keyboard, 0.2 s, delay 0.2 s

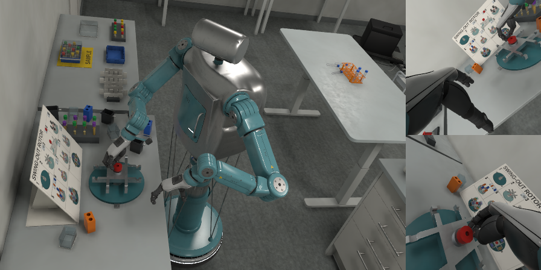R -157 1217 1163, -2 100 -1, -76 -2 -65, 0, tips 7 56 116, 21 65 125, 5 67 125. L 75 1126 936, 0 100 0, 99 0 15, 96, tips 15 10 124, 21 -102 125, 4 -103 125. Base. Camera 1329, 12 64 76, 98 -18 0

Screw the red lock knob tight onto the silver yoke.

R> d1 f1 s1 e6 z33 thumb 3 -11 1
